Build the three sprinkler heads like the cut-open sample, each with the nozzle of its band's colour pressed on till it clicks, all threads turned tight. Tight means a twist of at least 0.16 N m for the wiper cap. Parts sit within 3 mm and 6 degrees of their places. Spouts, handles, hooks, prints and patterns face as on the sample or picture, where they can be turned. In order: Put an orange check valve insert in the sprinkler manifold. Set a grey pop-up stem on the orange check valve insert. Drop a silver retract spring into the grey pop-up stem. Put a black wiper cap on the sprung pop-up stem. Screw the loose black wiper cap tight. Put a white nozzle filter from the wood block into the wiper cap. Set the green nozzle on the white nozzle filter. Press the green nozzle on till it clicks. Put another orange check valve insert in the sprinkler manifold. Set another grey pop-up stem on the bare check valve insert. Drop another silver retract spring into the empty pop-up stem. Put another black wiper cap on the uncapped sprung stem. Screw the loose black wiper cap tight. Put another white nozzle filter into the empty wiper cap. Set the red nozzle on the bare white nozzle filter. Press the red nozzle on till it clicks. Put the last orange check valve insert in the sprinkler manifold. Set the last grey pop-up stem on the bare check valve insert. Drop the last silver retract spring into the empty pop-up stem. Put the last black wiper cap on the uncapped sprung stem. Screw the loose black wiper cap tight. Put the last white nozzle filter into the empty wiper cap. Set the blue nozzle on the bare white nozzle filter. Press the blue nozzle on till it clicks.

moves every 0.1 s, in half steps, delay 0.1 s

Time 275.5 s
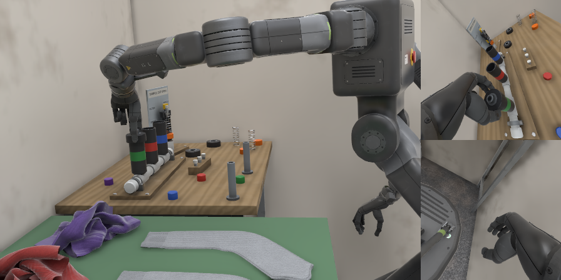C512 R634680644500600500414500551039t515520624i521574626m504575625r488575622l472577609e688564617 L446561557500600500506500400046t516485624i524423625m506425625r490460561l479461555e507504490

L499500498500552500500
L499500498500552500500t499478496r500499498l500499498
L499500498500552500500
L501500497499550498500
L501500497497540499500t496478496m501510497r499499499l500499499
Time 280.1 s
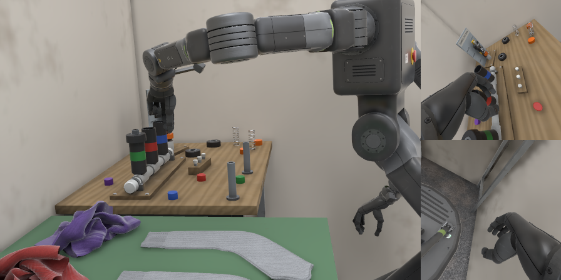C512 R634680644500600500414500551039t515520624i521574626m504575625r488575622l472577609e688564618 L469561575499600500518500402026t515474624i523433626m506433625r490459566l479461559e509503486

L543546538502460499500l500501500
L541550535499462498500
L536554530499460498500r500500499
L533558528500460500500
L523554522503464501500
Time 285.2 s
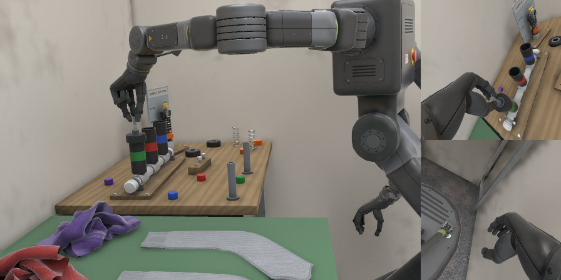C512 R634680644500600500414500551039t515520624i521574626m504575625r488575622l472577609e688564617 L447549556499600500569500428005t515463624i523444626m506442625r490458556l478458551e514499480

L497526499
L497518499
hold
hold
hold
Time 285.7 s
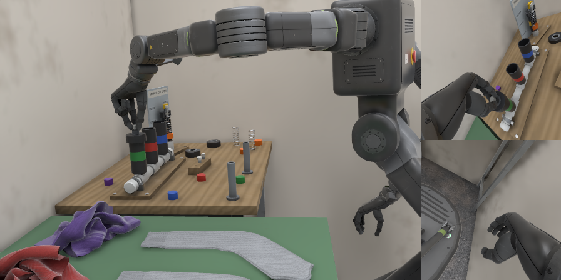C512 R634680644500600500414500551039t515520624i521574626m504575625r488575622l472577609e688564617 L447554556500600500569500428005t515463624i523444626m506442625r490458556l478458551e514500480

hold
Le504514495
hold
Le504526495
Le504528495
Le504534498
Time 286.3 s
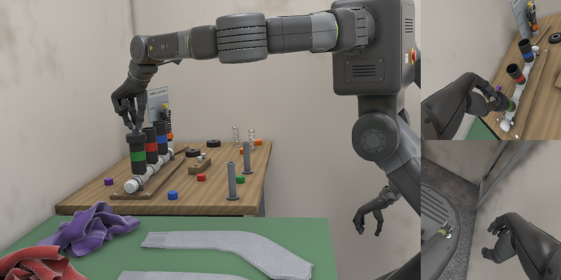C512 R634680644500600500414500551039t515520624i521574626m504575625r488575622l472577609e688564617 L447554556499600500569500428005t515463624i523444626m506442625r490458556l478458551e514503480

L496500500e504528498
Le505526497
Le505526497
Le504528500
Le506530499
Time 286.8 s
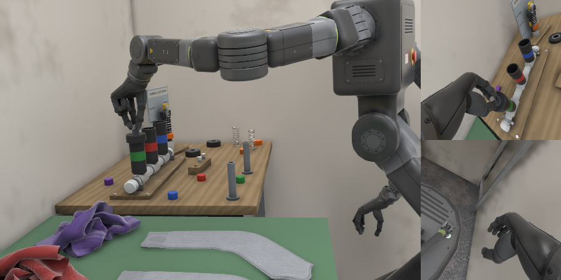C512 R634680644500600500414500551039t515520624i521574626m504575625r488575622l472577609e688564617 L447554556499600500569500428005t515463624i523444626m506442625r490458556l478458551e514510481

Le504532503
Le504528503
L497502499
hold
hold
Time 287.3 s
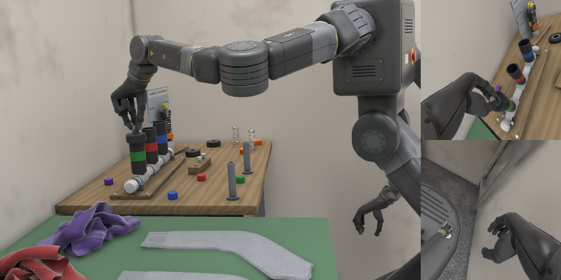C512 R634680644500600500414500551039t515520624i521574626m504575625r488575622l472577609e688564617 L447554556499600500569500428005t515463624i523444626m506442625r490458556l478458551e514517482

L497502499500502500500t501490497i499506498m500503499
L497502499t500496499i500502500m500501500
L497502499499504498500t500501500i500499500m500499500
hold
L497500499t500502500i499498500m500498500
L497496499500498500500t500502500i500498500m500497500
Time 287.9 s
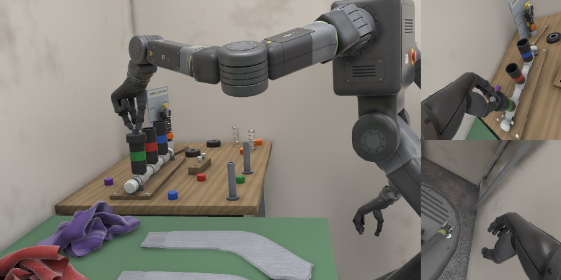C512 R634680644500600500414500551039t515520624i521574626m504575625r488575622l472577609e688564617 L447554556500600499568499426009t515465625i524442626m506441625r490458556l478458551e514517482

L497482499t500505500i500494500m500494500r500500501l500500501
L500466500t500510500i500489499m500489500r500500503l500502504
L513458500500510500500t500513500i500486500m500487500r500501504l500501503
L534464500502522499500i500490500m500492500r500502507l501502505
L559488500502532499500r500500504l500500503
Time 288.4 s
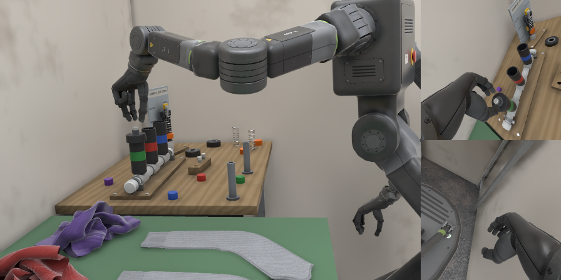C512 R634680644500600500414500551039t515520624i521574626m504575625r488575622l472577609e688564617 L449548556500600499565500424034t515477625i523429626m506428625r490458559l478460554e514516482

L575512501500538500500r500500503l500500503
L582532502499540498500r500500502l500500502
L581540500499542498500r500501503
L577546500501540497500r500500502l501500501
L577548500502540499500r500500501l501500501
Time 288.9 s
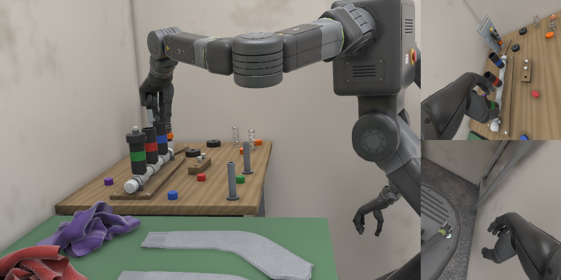C512 R634680644500600500414500551039t515520624i521574626m504575625r488575622l472577609e688564617 L468552556499600499538499407039t514480625i523426626m506426625r490460565l478460558e520513474

L576550503502540499500
L575552501500542500500l500501501
L575552501499542498500
L572554500499540498500
L572554503501540497500
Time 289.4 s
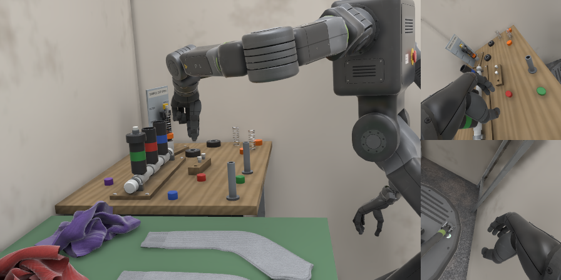C512 R634680644500600500414500551039t515520624i521574626m504575625r488575622l472577609e688564617 L487564557499600499504499400039t514480625i523426626m506426625r490459566l478461560e526511469

L571558501501540497500
L570558499502540499500
L570560499500540500500
L568560500500540500500
L563560503499540498500
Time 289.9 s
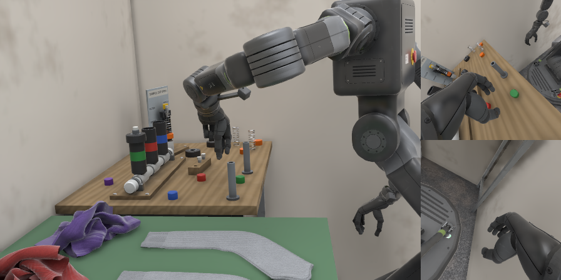C512 R634680644500600500414500551039t515520624i521574626m504575625r488575622l472577609e688564617 L505578557500600500471500404039t514480625i523426626m506426625r490459566l478461560e527512468

L548554502499534498500
L534544500499526498500
L515526499
hold
hold
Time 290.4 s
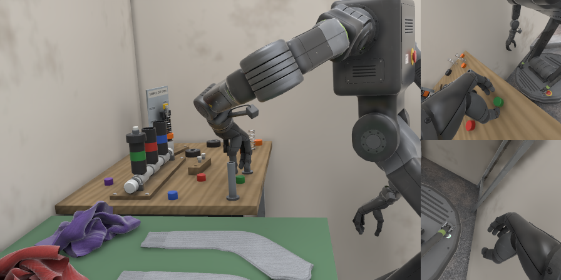C512 R634680644500600500414500551039t515520624i521574626m504575625r488575622l472577609e688564617 L515588557500600499451500413039t514480625i523426626m506426625r490459566l478461560e526519470

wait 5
L496514502503504501500t501494500i500506500m500505500
L496528502503506501500
L498534501i500506500m500505500
L497528499t500495500i500506500m500505500
L497518499t500496500i500506500m500505500
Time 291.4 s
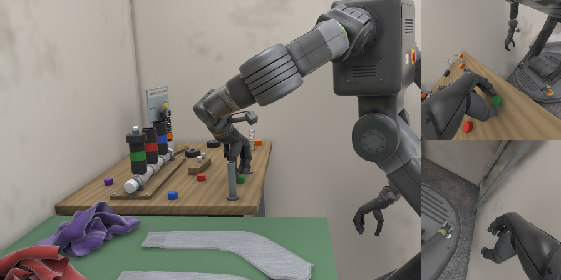C512 R634680644500600500414500551039t515520624i521574626m504575625r488575622l472577609e688564617 L515592558500600501449500414028t515475625i523432626m506431625r490459566l478461560e526521471

L497510499500498500500t500495500i500506500m500505500
L497504499t499500500i500502500m500505500
Lm500505500
L497502499500498500500t500495499i500504499m500501500
L497500499t501488497i499506498m500501498r500500499l501499498
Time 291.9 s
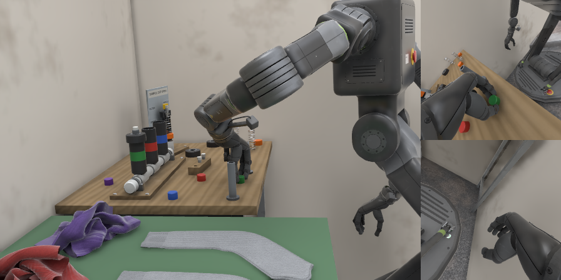C512 R634680644500600500414500551039t515520624i521574626m504575625r488575622l472577609e688564617 L515595558500600501449500414021t515474625i524437626m506438626r490459566l478461560e526522471

L497490499499498498500t502486496i499506498m500502498r500500497
L496478500499498498500t502488497i499506498l501499497
L482460500499488498500i499507498m500505499r500500497
L466448500500478500500i499508498r500500497l500500498
L447438499500466500500r500500497l500500498
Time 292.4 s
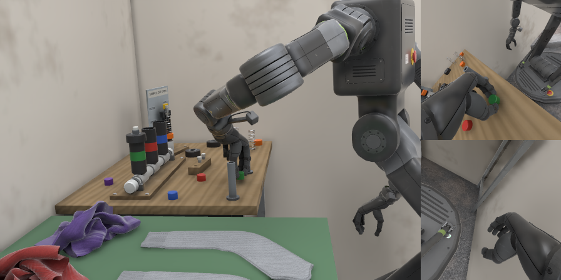C512 R634680644500600500414500551039t515520624i521574626m504575625r488575622l472577609e688564617 L514591558500600500452500412018t515471624i524437626m506437625r490459563l479460557e526520470

L436436498500462500500
L427434498500458500500t501488497r500500497l500499498
L423436500500460500500m500505498l500499498
L422438498500458500500i498508498r500499497l500499498
L422440498500460500500t501487497l500499498
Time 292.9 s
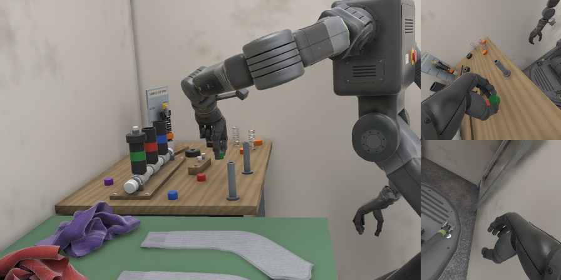C512 R634680644500600500414500551039t515520624i521574626m504575625r488575622l472577609e688564617 L500575557500600500482500402018t515471624i524438626m506438625r490459559l479459553e527513468

L421442496500460500500
L420442499500460500500r499499499
L418444498500458500500i499509497l500500499
L418444498500458500500t501486496r500499499e486496512
L418448498500460500500r500499499e482496517
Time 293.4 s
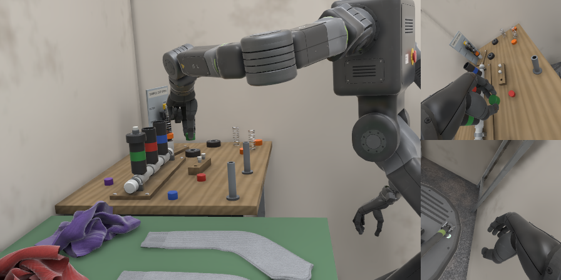C512 R634680644500600500414500551039t515520624i521574626m504575625r488575622l472577609e688564617 L481561557500600500516500401018t515471625i524438626m506438625r490458556l478458551e525512470

L416448499500460500500m500506497
L413452498500460500500
L413454498500458500500t502485495
L410460498501460502500
L413470498499462503500
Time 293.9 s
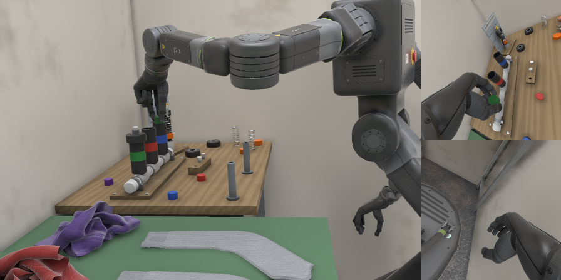C512 R634680644500600500414500551039t515520624i521574626m504575625r488575622l472577609e688564617 L461548557501600500549500413018t515471624i524438626m506438625r490457556l478458551e518514477

L431492498498468501500
L452512498500474500500
L474516498500486500500
hold
hold
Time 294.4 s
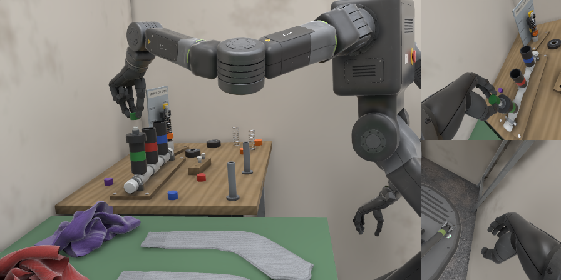C512 R634680644500600500414500551039t515520624i521574626m504575625r488575622l472577609e688564617 L446546556501600500569500427018t515471624i524438626m506438625r490457556l478458551e513516484

L498502501
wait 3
L497502499
hold
L497502499
hold
Lt503485496i498509497
hold
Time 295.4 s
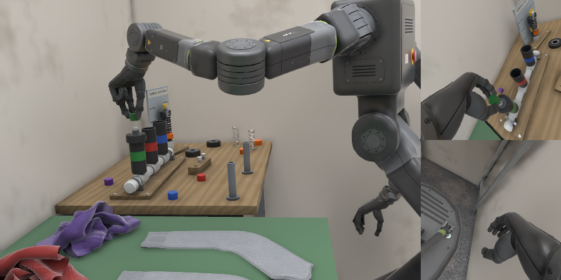C512 R634680644500600500414500551039t515520624i521574626m504575625r488575622l472577609e688564617 L446546556500600500569500427018t515471624i524438626m506438625r490457556l478458551e513516484

L497506499
L497512499
L497518499
L496518497
L496520497
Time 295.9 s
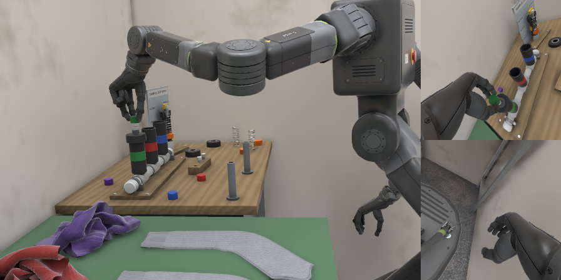C512 R634680644500600500414500551039t515520624i521574626m504575625r488575622l472577609e688564617 L446549556500600500569500427018t516471624i524438626m506438624r490457556l478458551e513517483

L497522499
L497522499
L496522500
L496516500
hold
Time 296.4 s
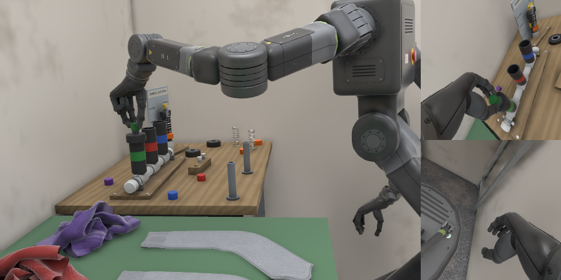C512 R634680644500600500414500551039t515520624i521574626m504575625r488575622l472577609e688564617 L446553556500600500569500427018t516471624i524438626m506438624r490457556l478458551e514518483

hold
hold
L497504499500502500500t501489497i499507498m500504499
Lt500496499i499502499m500501499
L497502499500504500500t500501500i500499500m500499500
Lt500501500i500499500m500499500
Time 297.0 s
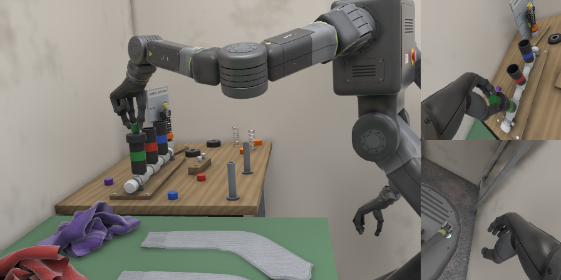C512 R634680644500600500414500551039t515520624i521574626m504575625r488575622l472577609e688564617 L446554556500600500568500427019t516472624i524437626m506438624r490457556l478458551e514518483

Lt500502500i500498500m500498500
L497496499502498499500t500502500i500498500m500498500
L497482499t500506500i500493500m500494500r500501501l500501501
L494466501500496500500i500493500m500494501r500501502
L484470513t499503500r500502506l501502505
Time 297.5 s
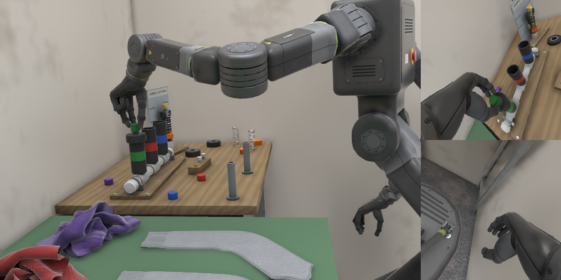C512 R634680644500600500414500551039t515520624i521574626m504575625r488575622l472577609e688564617 L446552556500600501568501427029t516476624i524432626m506433625r490458556l478459551e514518483

L473484526m500497500r500501505l501501504
L473504526i499500500m500499500l501502504
L482514517m500499500r500500502l501501503
L491520505r500500502
L496522500r500500502
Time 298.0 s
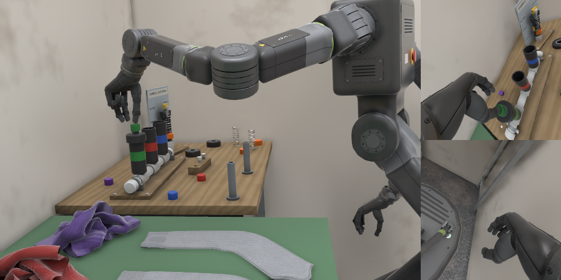C512 R634680644500600500414500551039t515520624i521574626m504575625r488575622l472577609e688564617 L442550561500600500569500427034t515478624i523429626m506429625r490459562l479462557e510519489

L496526497r500500502l500500502
L496534497r500500502
L495538498r500500502
L496544497l500499501
L496544497
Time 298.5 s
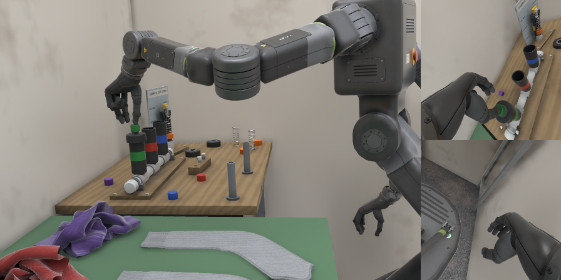C512 R634680644499600500414500551039t515520624i521574626m504575625r488575622l472577609e688564617 L442551561500600501569501428034t515478624i523429626m506429625r490459565l479462559e510519489

L496544497
Lt499500502
hold
hold
L496532497t500507501i500493499m500493500
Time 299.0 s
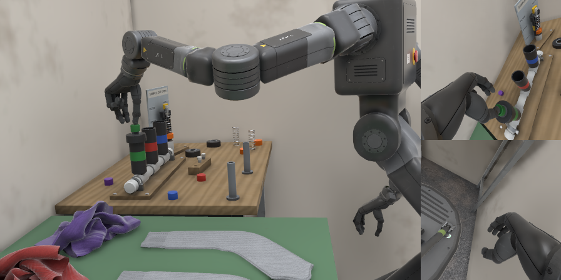C512 R634680644500600500414500551039t515520624i521574626m504575625r488575622l472577609e688564617 L442550561500600500569500427034t515478624i523429626m506429625r490459566l478461560e510520490

L496520497t500508501i500493500
L496504497t500509501m500495500
L502488499t500509501
L518484513501502502500
L536486533501506502500t500502500e502490492
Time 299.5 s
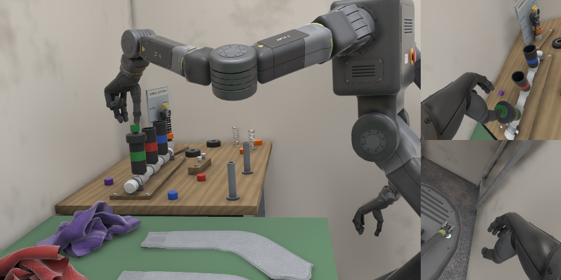C512 R634680644500600500414500551039t515520624i521574626m504575625r488575622l472577609e688564617 L443549561501600500569499427049t515487625i523422626m506422625r490459566l478461560e510519490

L557504556501508502500t500498499
L570518572501510502500t500496499
L576528580500510500500
L578532579499512498500
L575534578501512497500
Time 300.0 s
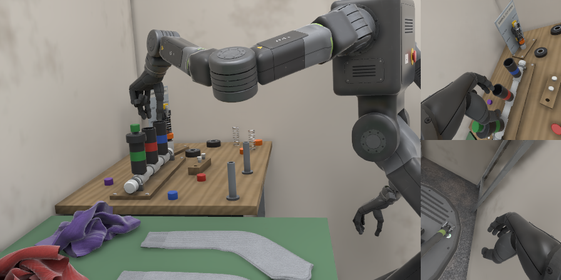C512 R634680644500600500414500551039t515520624i521574626m504575625r488575622l472577609e688564617 L458552576500600500563500423047t515484624i523422626m506422625r490459566l478461560e509520491

L575536578502512499500
L575538578502510499500
L577538577500510500500
L577538577500510500500
L574538576500512500500e490528550
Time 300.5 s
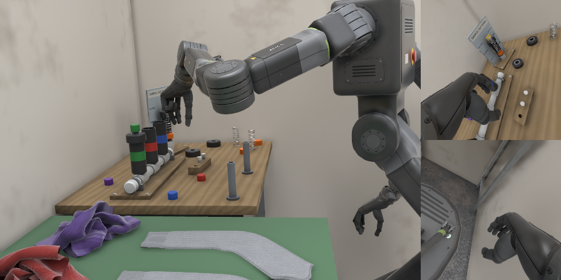C512 R634680644500600500414500551039t515520624i521574626m504575625r488575622l472577609e688564617 L478560595500600500556500417047t515484624i523422626m506422625r490459566l478461560e507528499

L575540578500512500500
L574540576500512500500
L576542575502510499500
L574540576502510499500
L576542575500512500500
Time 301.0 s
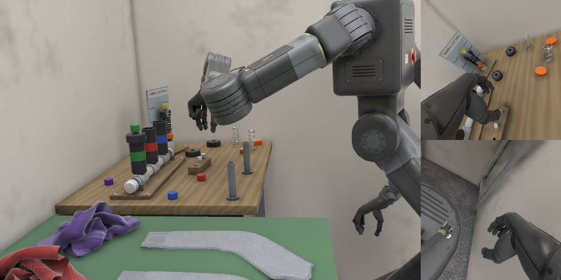C512 R634680644500600500414500551039t515520624i521574626m504575625r488575622l472577609e688564617 L496570614500600500548500412047t515484624i523422626m506422625r490459566l478461560e506536514

L573542574500512500500
L573544574500510500500
L573546574499510498500e518530577
L569546570500510500500
L560544561502510499500
